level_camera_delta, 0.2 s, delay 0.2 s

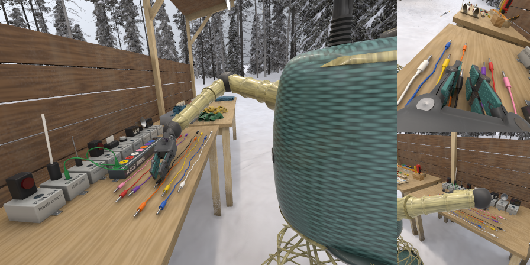R -184 324 679, -18 47 -87, -98 1 21, 21. Base. Camera 368, -2 26 97, 100 9 0

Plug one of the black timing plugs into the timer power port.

R500515499500500500500
